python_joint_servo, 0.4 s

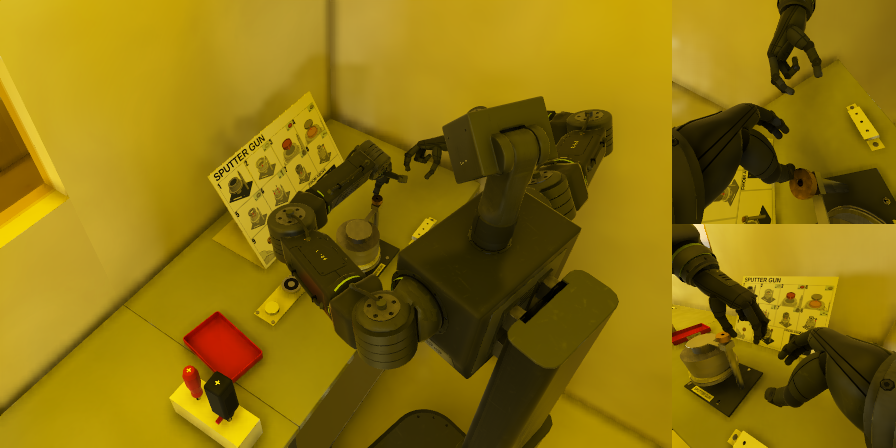R joints 54 79 -78 88 153 -45 -41, 471 -331 181, -17 67 -72, 93 35 10, 42, tips 13 12 104, 20 67 105, 5 67 105, -8 34 56, -18 33 50. L joints 77 -4 -92 75 61 -52 28, 489 -213 184, 0 0 -100, -53 85 0, 41, tips 4 -17 103, 20 -71 105, 6 -71 105, -9 -34 55, -18 -33 50. Torso joints 847. Base. Camera -237 588 1249, 50 -44 -75, -66 -75 0
right.servo_j([0.946, 1.380, -1.362, 1.543, 2.666, -0.789, -0.708])
right.gripper.move(0.042)
right.move_thumb(0.013, 0.012, 0.104)
right.move_index(0.020, 0.067, 0.105)
right.move_middle(0.005, 0.067, 0.105)
right.move_ring(-0.008, 0.034, 0.056)
right.move_little(-0.018, 0.033, 0.050)
left.servo_j([1.351, -0.073, -1.603, 1.316, 1.066, -0.914, 0.497])
left.gripper.move(0.041)
left.move_thumb(0.004, -0.017, 0.103)
left.move_index(0.020, -0.071, 0.105)
left.move_middle(0.006, -0.071, 0.105)
left.move_ring(-0.009, -0.034, 0.055)
left.move_little(-0.018, -0.033, 0.050)
torso.move(0.847)
base.move(0.000, 0.000, 0.000)

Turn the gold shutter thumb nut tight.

right.servo_j([0.950, 1.378, -1.363, 1.545, 2.659, -0.788, -0.700])
right.move_middle(0.005, 0.066, 0.106)
right.move_little(-0.018, 0.033, 0.051)
left.servo_j([1.358, -0.010, -1.624, 1.445, 1.025, -0.930, 0.586])
left.gripper.move(0.051)
left.move_thumb(0.019, -0.006, 0.104)
left.move_ring(-0.009, -0.034, 0.056)
left.move_little(-0.018, -0.033, 0.049)
torso.move(0.846)
base.move(0.000, 0.000, -0.001)
